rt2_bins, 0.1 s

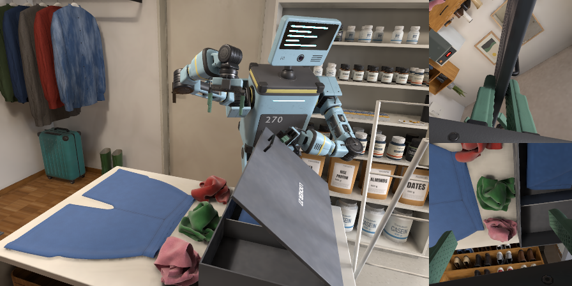R 470 -394 1211, 25 -10 -96, 34 94 -1, 110. L 448 -145 1070, 78 -61 14, 27 53 81, 14. Base. Camera 1503 -597 1467, -93 15 -35, 15 99 4

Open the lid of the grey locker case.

0 128 128 128 128 128 128 1 131 133 135 120 131 128 224 128 128 128
